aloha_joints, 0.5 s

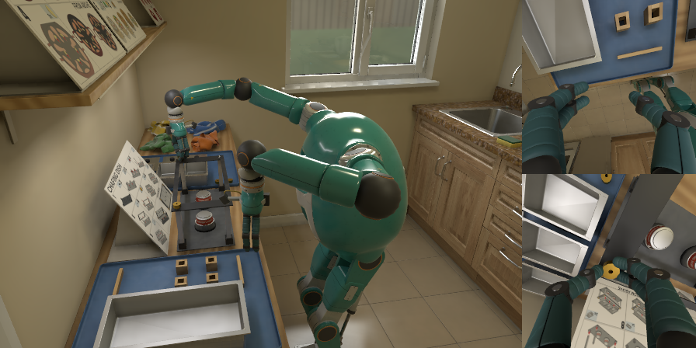R joints 108 62 -92 67 -71 88 88, 575 -298 184, 0 0 -100, -48 88 0, 14, tips 0 -16 144, 12 13 146, -12 17 146. L joints 86 98 -60 122 -72 93 -58, 360 342 200, 1 1 -100, -25 -97 -1, 57, tips 0 38 145, 12 -37 147, -12 -37 147. Torso joints 473. Base. Camera 456 1148 775, -13 -89 -43, -99 15 -1
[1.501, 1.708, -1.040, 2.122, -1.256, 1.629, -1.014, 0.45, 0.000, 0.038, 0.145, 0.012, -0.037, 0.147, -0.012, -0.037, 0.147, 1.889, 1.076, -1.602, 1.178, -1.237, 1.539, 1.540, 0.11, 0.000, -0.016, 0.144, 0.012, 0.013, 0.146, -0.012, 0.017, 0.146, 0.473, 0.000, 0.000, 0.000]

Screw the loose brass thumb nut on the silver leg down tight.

[1.501, 1.707, -1.041, 2.121, -1.256, 1.629, -1.015, 0.46, 0.000, 0.038, 0.145, 0.012, -0.038, 0.147, -0.012, -0.037, 0.147, 1.890, 1.068, -1.601, 1.165, -1.237, 1.540, 1.538, 0.17, 0.000, -0.021, 0.145, 0.012, 0.018, 0.146, -0.012, 0.022, 0.147, 0.473, 0.000, 0.000, 0.000]
